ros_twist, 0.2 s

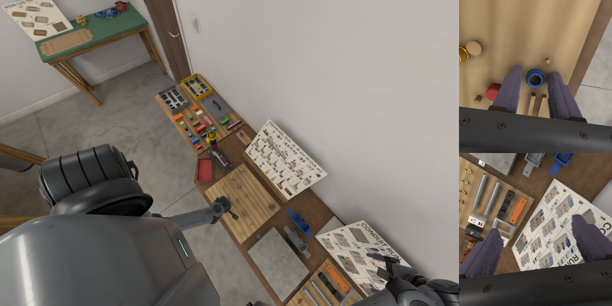R 511 -392 389, 0 0 -100, 74 67 0, 94. L 214 127 16, 0 0 -100, -100 -3 0, 38. Base. Camera 195 48 1054, 24 33 -91, 81 -59 0

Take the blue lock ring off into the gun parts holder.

right_twist: {linear: {x: 0.000, y: 0.000, z: 0.000}, angular: {x: 0.00, y: 0.00, z: 0.00}}
right_gripper: {position: 0.094}
left_twist: {linear: {x: 0.000, y: 0.000, z: 0.000}, angular: {x: 0.00, y: 0.00, z: 0.00}}
left_gripper: {position: 0.037}
cmd_vel: {linear: {x: 0.000, y: 0.000}, angular: {z: 0.00}}
